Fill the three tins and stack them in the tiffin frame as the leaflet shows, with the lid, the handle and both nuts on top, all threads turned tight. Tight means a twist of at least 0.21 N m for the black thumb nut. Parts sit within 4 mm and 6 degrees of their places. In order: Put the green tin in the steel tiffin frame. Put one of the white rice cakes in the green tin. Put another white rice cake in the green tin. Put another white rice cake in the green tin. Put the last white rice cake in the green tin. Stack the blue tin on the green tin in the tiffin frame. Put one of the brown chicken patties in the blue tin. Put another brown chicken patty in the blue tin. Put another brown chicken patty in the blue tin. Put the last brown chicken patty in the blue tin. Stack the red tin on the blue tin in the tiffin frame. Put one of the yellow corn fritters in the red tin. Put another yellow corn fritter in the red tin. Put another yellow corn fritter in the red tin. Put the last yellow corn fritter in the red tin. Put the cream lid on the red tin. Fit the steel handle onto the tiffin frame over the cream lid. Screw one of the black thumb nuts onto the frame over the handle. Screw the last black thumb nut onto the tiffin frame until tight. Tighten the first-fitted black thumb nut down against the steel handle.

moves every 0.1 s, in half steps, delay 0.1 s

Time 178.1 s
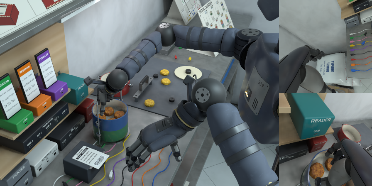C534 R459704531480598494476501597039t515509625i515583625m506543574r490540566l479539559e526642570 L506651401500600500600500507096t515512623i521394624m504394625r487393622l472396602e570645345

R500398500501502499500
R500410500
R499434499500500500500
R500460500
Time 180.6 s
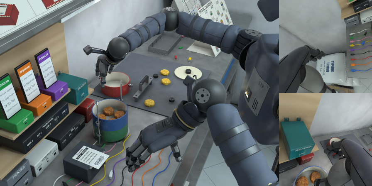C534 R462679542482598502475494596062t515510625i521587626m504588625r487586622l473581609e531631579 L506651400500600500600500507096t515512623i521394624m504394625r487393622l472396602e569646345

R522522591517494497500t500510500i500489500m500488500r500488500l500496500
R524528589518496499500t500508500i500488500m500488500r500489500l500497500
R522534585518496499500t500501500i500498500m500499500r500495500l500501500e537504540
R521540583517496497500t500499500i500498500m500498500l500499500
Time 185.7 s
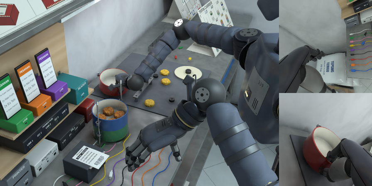C534 R476730597485592536465462586000t515535625i522548625m504551623r488555622l473570609e548649596 L506651401500600500600500507096t515512623i521394624m504394625r487393622l472396602e570645345

R501410499501498501500e520462520
R501396493501496501500e525454523
R504394484501488499500
R507396473501480499500
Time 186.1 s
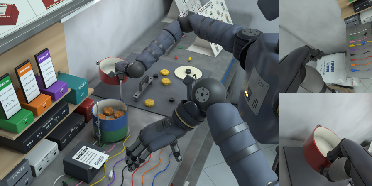C534 R476710596484592535463461585000t515535625i522549625m504551623r488555622l473570609e554640601 L506651401500600500600500507096t515512623i521394624m504394625r487393622l472396602e570645345

R509398463501474501500
R511402458501468501500
R511410455500466500500
R510416453500466500500
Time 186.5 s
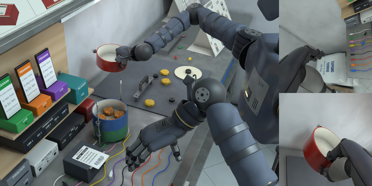C534 R478688588477592531446461575000t515535625i522549625m504551623r488555622l473570609e564636606 L506651401500600500600500507096t515512623i521394624m504394625r487393622l472396602e570645345

R510426453501464501500e537484514
R510432453501464501500
R511442452500464500500
R510450453500464500500t503520492i499496498l500499500
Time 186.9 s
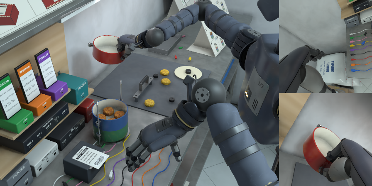C534 R480673577469592524428461558000t515536625i522549625m504551623r488555622l473570609e571633609 L506651401500600500600500507096t515512623i521394624m504394625r487393622l472396602e569646345

R511458455501464501500
R511464455501464501500
R511474452500464500500
R510482453499464501500
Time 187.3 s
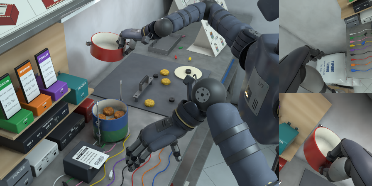C534 R482664567464592516415461536000t515536624i521549625m504551623r488555622l473569609e576634610 L506651401500600500600500507096t515512623i521394624m504394625r487393622l472396602e569646345

R510490453500464503500
R510496453500464503500
R511506452500464500500
R510512453500464500500
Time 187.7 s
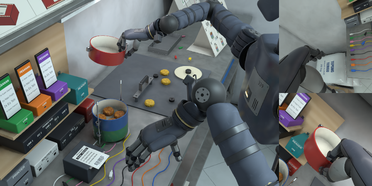C534 R484663556461592505409461511000t515536624i521549625m504551623r488555622l473569609e579635611 L506651401500600500600500507096t515512623i521394624m504394625r487393622l472396602e569646345

R510520453499464501500
R510528453499464501500
R510536453499464501500
R509538458499466501500
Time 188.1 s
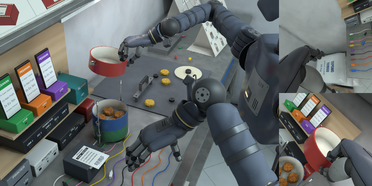C534 R486668545461592494409461486000t515536624i521549625m504551623r488554622l473569609e581636612 L506651401500600500600500507096t515512623i521394624m504394625r487393622l472396602e569646345

R507532467500474500500
R506524477500482500500
R503512489499490501500
R501502496
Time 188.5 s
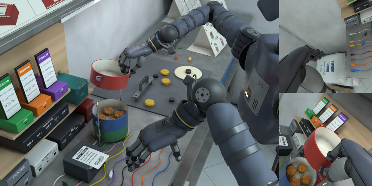C534 R487675538463592488413461470000t515536624i521549625m504551623r488555622l473569609e580637612 L506651401500600500600500507096t515512623i521394624m504394625r487393622l472396602e569646345

hold
hold
R499502499503502494500
R497508497509506486500e472484491
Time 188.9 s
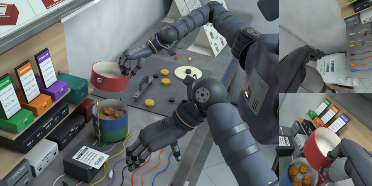C534 R487675538464592487413462470000t516536624i521549625m504551623r488554622l473569609e579637611 L506651401500600500600500507096t515512623i521394624m504394625r487393622l472396602e569646345

R496516493511508480500e456478487
R496524490513508479500t502520493i499496498m500499499l500499500e452476483
R497538494510506484500e463494489
R500542500e484504493
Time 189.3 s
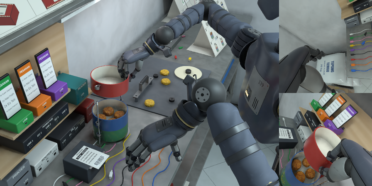C534 R487680537477597497407477472000t515536624i521549625m504550623r488555622l473568609e570633609 L506652400500600500600500507096t515512623i521394624m504394625r487393622l472396602e570645345

R504540501e494506497
R501526501
R500514500
hold
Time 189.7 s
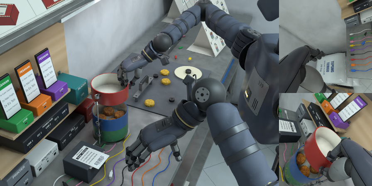C534 R487688537479598498406479472000t515536624i520550625m504551623r488554622l472568609e569634608 L506651401500600500600500507096t515512623i521394624m504394625r487393622l472396602e570645345

R501498499
hold
hold
hold
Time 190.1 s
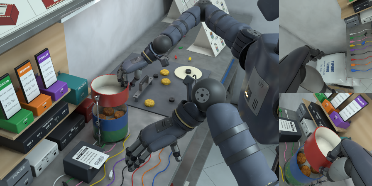C534 R487689537479598498406479472000t515536624i520550625m504551623r488554622l472568609e569634608 L506651400500600500600500507096t515512623i521394624m504394625r487393622l472396602e570646345

R499502501
R496506501
R496510501
R499512501
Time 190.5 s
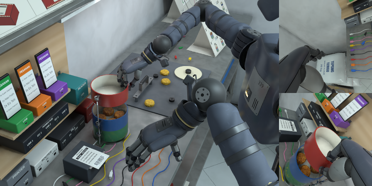C534 R486690537479598498406479472000t515536624i520550625m504551623r488555622l472568609e569635608 L506651401500600500600500507096t515512623i521394624m504394625r487393622l472396602e570646345

R501518501
R501520499
R501518499
R500516500
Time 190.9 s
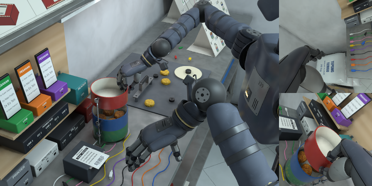C534 R486694537479598498406479472000t515536624i520550625m504551623r488555622l472568609e568636608 L506651401500600500600500507096t515512623i521394624m504394625r487393622l472396602e570645345

hold
hold
R501498499
hold
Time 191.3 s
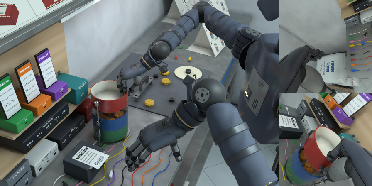C534 R486696537479598498406479472000t515536624i520550625m504551623r488555622l472568609e568636608 L506651401500600500600500507096t515512623i521394624m504394625r487393622l472396602e570645345

hold
R500506500
R500516500
R501526499t501519492i500497498m500498499l500499500
R500530497500500500500
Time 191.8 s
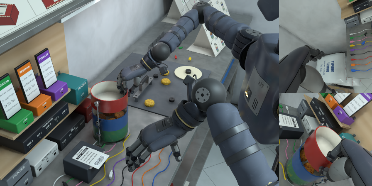C534 R486698537478598498406479472000t515537624i520550625m504551623r488555622l472568609e567637608 L506651401500600500600500507096t515512623i521394624m504394625r487393622l472396602e570645345

R499528499
R500520500
R501514499
R500512500500500500500t501515495i500499499m500499499l500499500
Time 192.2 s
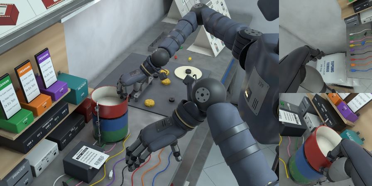C534 R486704537479598498406479472000t515536624i521550625m504551623r488555622l472567609e566639607 L506651401500600500600500507096t515512623i521394624m504394625r487393622l472396602e570646345

Rt500505499i500499500m500499500r500499500
R500502500t500499500i500501500m500501500r500501500l500501500
Rt500498500i500503501m500502500r500502500l500503500
Rt500498500i500504501m500504500r500504500l500505500
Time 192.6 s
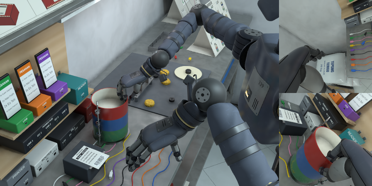C534 R486705537479598498406479472001t515534625i521550625m504551623r488555622l472567609e566639607 L506651401500600500600500507096t515512623i521394624m504394625r487393622l472396602e570645345

Rt500497499i500508501m500505500r500505500l500505500
Rt500490499i500516500m500512501r500509499l500509500
Rt500492500m500511502r500509500l500505500
Rt500497501r500506500l500501500
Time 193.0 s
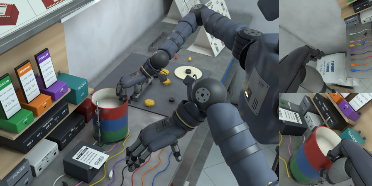C534 R486705537479598498406479472017t515528624i520560627m504561624r488563621l472576610e566639607 L506651401500600500600500507096t515512623i521394624m504394625r487393622l472396602e570646345

Ri500504499m500503501l500496500
Rl500494500
Rl501494500
hold
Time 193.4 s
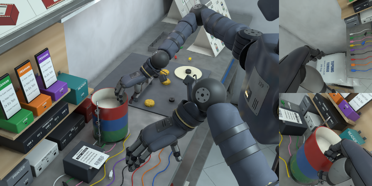C534 R486705537479598498406479472024t515527625i520567625m504565625r488567622l472572609e566639607 L506651401500600500600500507096t515512623i521394624m504394625r487393622l472396602e570646345

Rm500501500
hold
R500498500
R500490500
R500480500
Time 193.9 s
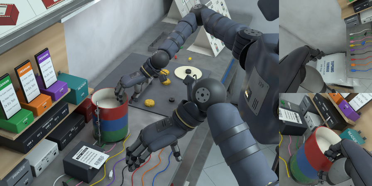C534 R486705537479598498406479472024t515527625i520567625m504566625r488567622l473569610e566639607 L506651401500600500600500507096t515512623i521394624m504394625r487393622l472396602e570646345

R500470500
R501458499
R501436499
R500418500e513478504
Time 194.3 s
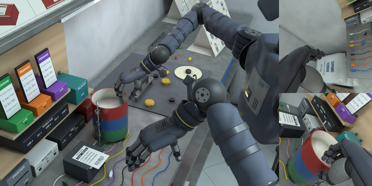C534 R486697537479598498406479472024t515527625i520567625m504566625r488567622l473569610e568637608 L506651401500600500600500507096t515512623i521394624m504394625r487393622l472396602e570646345

R500410500e511474503
R500414500e508478503
R500436500e506484500
R500462500
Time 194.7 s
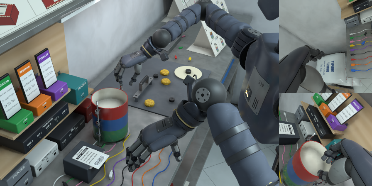C534 R486678537479598498406479472024t515527625i520567625m504566625r488567622l473569610e570632608 L506651400500600500600500507096t515512623i521394624m504394625r487393622l472396602e570645345

R500482500
hold
hold
hold
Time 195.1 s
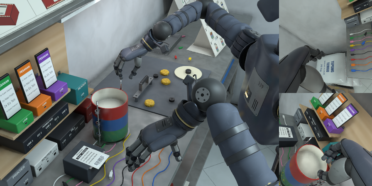C534 R486675537479598498406479472024t515527625i520567625m504566625r488567622l473569610e570631608 L506651401500600500600500507096t515512623i521394624m504394625r487393622l472396602e569646345

Rt500499500i500502501m500499500
Rt500491501i500511502m500493496r500495497l500499499
Rt500477502i498525502m501481478r501481485l503487494
Rt500467499i495531498m502480462r502472464l506475480
Rt500471497i495526496m503487462r502481455l506474463
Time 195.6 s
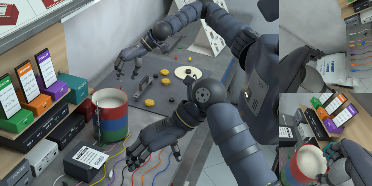C534 R486675537479598498406479472049t515505627i518591628m505547601r489546603l478554601e570631608 L506651401500600500600500507096t515512623i521394624m504394625r487393622l472396602e569646345

Rm501498476r501494464l501484463
Rm500498491l502497474
Rm500500494r500501494l500502490
Rr500500498l500501496
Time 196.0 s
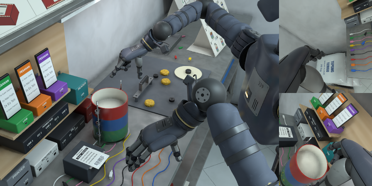C534 R486675537479598498406479472071t515488623i515605624m506543577r490540568l478539562e570631608 L506651401500600500600500507096t515512623i521394624m504394625r487393622l472396602e569646345

Rt500499500l501500498
Rr500500499
hold
R499500501t500506502i500490502l500500499
R494500511503502500500t500514502i500483502
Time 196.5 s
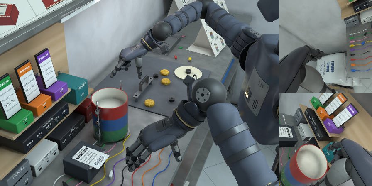C534 R486675537479598498406479472070t515489623i515603624m506544574r490540566l479539560e570631608 L506651401500600500600500507096t515512623i521394624m504394625r487393622l472396602e569646345

R487500527504504499500t500513501i500485501
R480502548510508496500t500510500i500490500
R476510566516510496500i500496500
R483524579518512496500i500497500
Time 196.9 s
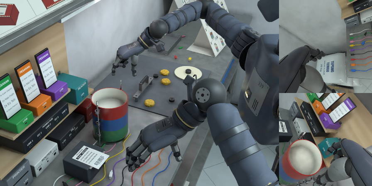C534 R482676547481598506404483476046t515504626i515586626m506544574r490540566l479539560e571632609 L506651400500600500600500507096t515512623i521394624m504394625r487393622l472396602e569646345

R497538585520514494500t500502498
R515552578521514493500t500498500i500497500
R530562569520514494500t500506500i500491499m500500498r500500498l500500498
R541566558517514494500t500501500i500499500m500499500r500501500l501500500
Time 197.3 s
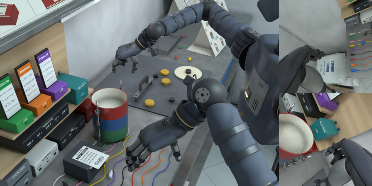C534 R485687565487597522402491484043t515505625i515581625m506544574r490540566l478539559e576636611 L506651401500600500600500507096t515512623i521394624m504394625r487393622l472396602e569646345

R549570550517512494500t500509500i500495500m500500499r500500499l501500499
R555572541516510496500t500502499i500505500m500500501r500500501l500500501
R558574536513508496500t500501500
R562574531511508494500
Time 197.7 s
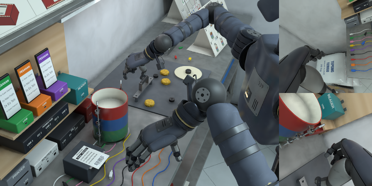C534 R497703575493594534400496491038t515510624i515583625m506544574r490540566l478539559e584640613 L506651401500600500600500507096t515512623i521394624m504394625r487393622l472396602e569646345

R562572528511508494500t500499500
R555562521510506496500
R547552516508504497500
R537540511
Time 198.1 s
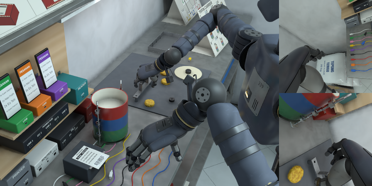C534 R509717580497591541400499496040t515509624i515584625m506544574r490540566l478539560e590641613 L506651401500600500600500507096t515512623i521394624m504394625r487393622l472396602e569646345

R525528509504502499500
R514514503
R503504500
hold
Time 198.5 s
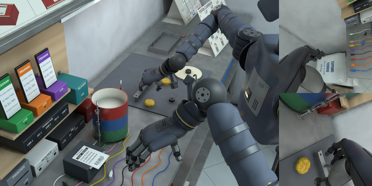C534 R512720582498590543400500497040t515509624i515584625m506544574r490540566l478539560e591642613 L506651401500600500600500507096t515512623i521394624m504394625r487393622l472396602e569646345

hold
R501510499
R501522499
R501542499499502499500
R500560500t500503500i500498500
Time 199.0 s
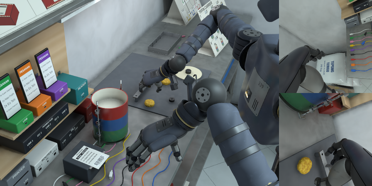C534 R513724581499591542400500497040t515509624i515584625m506544574r490540566l478539560e587642613 L507651401500600500600500507096t515512623i521394624m504394625r487393622l472396602e569646345

R500564500t500504500i500496500m500500499r500500499l501500499
R501556499t500502500i500498500m500499500r500500501l501500500
R501540499t500503500i500496500m500500499r500500499l500500499
R501528499t501500500i500501500m500500501r500500501l500500501
